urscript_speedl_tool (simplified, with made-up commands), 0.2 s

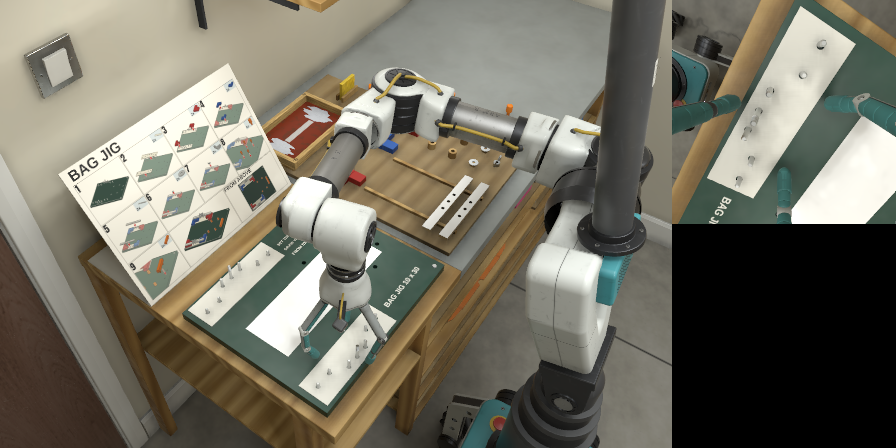R 4 964 609, -2 100 -1, -81 -1 59, 92, tips 0 -54 199, 44 26 200, -45 26 199. Base. Camera 1004, -1 73 68, 100 1 0

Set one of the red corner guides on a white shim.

speedl(in_tool([-0.017, 0.012, -0.116, -0.02, -0.03, 0.04]), a=5)
rq_move(118)
set_thumb([0.000, 0.008, 0.000])
set_index([0.000, 0.000, 0.000])
set_middle([0.000, 0.000, 0.000])
set_base([0.000, 0.000, 0.00])
